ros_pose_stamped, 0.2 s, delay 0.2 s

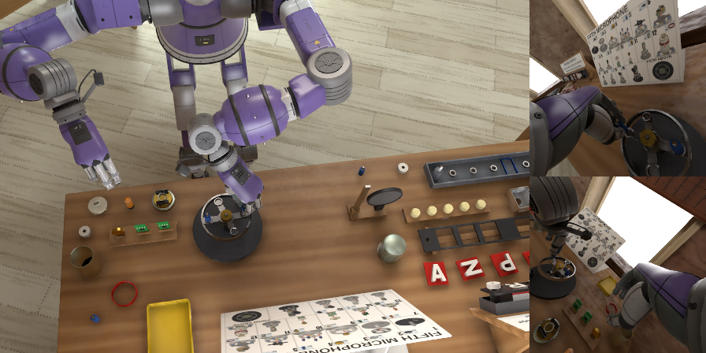R 468 -245 243, 20 7 -98, 92 33 21, 36, tips 15 21 124, 24 72 125, 6 72 125, -10 40 66. L 537 38 129, 2 3 -100, -71 -70 -4, 3, tips 14 -38 124, 25 -58 126, 6 -54 125, -10 -43 56. Base. Camera 988 -13 1147, -45 10 -89, 16 99 3
right_pose: {position: {x: 0.4679, y: -0.2454, z: 0.2431}, orientation: {x: 0.572, y: 0.813, z: 0.087, w: 0.063}}
right_gripper: {position: 0.0359}
right_thumb: {thumb_x: 0.0152, thumb_y: 0.0212, thumb_z: 0.1241}
right_index: {index_x: 0.0236, index_y: 0.0722, index_z: 0.1254}
right_middle: {middle_x: 0.0060, middle_y: 0.0721, middle_z: 0.1253}
right_ring: {ring_x: -0.0097, ring_y: 0.0399, ring_z: 0.0661}
left_pose: {position: {x: 0.5367, y: 0.0379, z: 0.1289}, orientation: {x: -0.922, y: 0.388, z: -0.005, w: 0.018}}
left_gripper: {position: 0.0027}
left_thumb: {thumb_x: 0.0143, thumb_y: -0.0381, thumb_z: 0.1238}
left_index: {index_x: 0.0249, index_y: -0.0580, index_z: 0.1259}
left_middle: {middle_x: 0.0058, middle_y: -0.0537, middle_z: 0.1245}
left_ring: {ring_x: -0.0099, ring_y: -0.0426, ring_z: 0.0557}
base: {forward: 0.0000, left: 0.0000, turn_left: 0.000}

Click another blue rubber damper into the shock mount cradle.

right_pose: {position: {x: 0.4677, y: -0.2454, z: 0.2434}, orientation: {x: 0.572, y: 0.813, z: 0.087, w: 0.063}}
right_gripper: {position: 0.0361}
right_thumb: {thumb_x: 0.0152, thumb_y: 0.0209, thumb_z: 0.1242}
right_index: {index_x: 0.0236, index_y: 0.0719, index_z: 0.1255}
right_middle: {middle_x: 0.0060, middle_y: 0.0723, middle_z: 0.1253}
right_ring: {ring_x: -0.0097, ring_y: 0.0399, ring_z: 0.0654}
left_pose: {position: {x: 0.5363, y: 0.0380, z: 0.1198}, orientation: {x: -0.921, y: 0.387, z: -0.029, w: 0.016}}
left_gripper: {position: 0.0000}
left_thumb: {thumb_x: 0.0178, thumb_y: -0.0535, thumb_z: 0.1187}
left_index: {index_x: 0.0215, index_y: -0.0448, index_z: 0.1210}
left_middle: {middle_x: 0.0056, middle_y: -0.0496, middle_z: 0.1223}
left_ring: {ring_x: -0.0099, ring_y: -0.0427, ring_z: 0.0556}
